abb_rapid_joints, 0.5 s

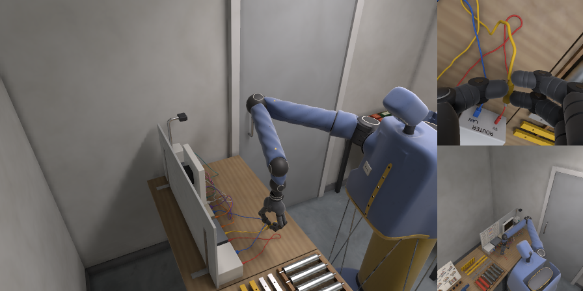R joints 100 32 -108 128 -71 -6 53, 593 -71 147, 8 7 -99, -64 76 0, 2, tips 0 -14 158, 15 10 159, -15 10 160. Torso joints 737. Base. Camera 1004 971 1389, -12 -82 -56, -99 17 -3
MoveAbsJ [100.2,32.5,-108.1,127.6,-71.0,-6.0,53.3], vmax, fine, tool0;
g_MoveTo 1.7;
Set_thumb [0.0,-13.9,158.2];
Set_index [15.2,10.5,159.0];
Set_middle [-15.2,10.3,160.0];
Set_torso [736.5];
Set_base [0.0,0.0,0.0];

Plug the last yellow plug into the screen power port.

MoveAbsJ [103.1,43.0,-110.6,123.5,-71.4,-5.2,45.9], vmax, fine, tool0;
g_MoveTo 0.0;
Set_thumb [0.0,2.2,147.8];
Set_index [15.2,-0.4,153.0];
Set_middle [-15.2,-4.5,151.7];
